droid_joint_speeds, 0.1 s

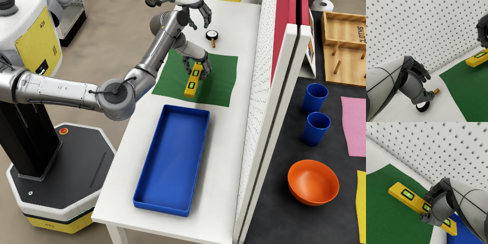R joints 83 16 -55 79 -139 94 -111, 656 130 77, 3 -1 -100, 100 -2 3, 31, tips 15 26 134, 24 73 135, 6 73 135, -11 73 131. L joints 43 98 -64 124 11 -27 97, 624 392 102, 41 -15 -90, -91 3 -42, 33, tips 15 -26 134, 25 -75 135, 6 -76 135, -11 -76 131. Torso joints 567. Base. Camera 812 -878 988, -13 63 -76, 98 20 0

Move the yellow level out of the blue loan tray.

[0.24, -0.43, -0.52, -0.47, 0.17, -0.32, 0.48, 0.85, 0.000, 0.000, 0.000, 0.000, 0.000, 0.000, 0.000, 0.000, 0.000, 0.000, 0.000, 0.000, -0.09, -0.06, 0.02, -0.04, -0.14, -0.01, 0.07, 0.67, 0.000, 0.000, 0.000, 0.000, 0.000, 0.000, 0.000, 0.000, 0.000, 0.000, 0.000, 0.000, 0.039, 0.000, 0.000, 0.00]
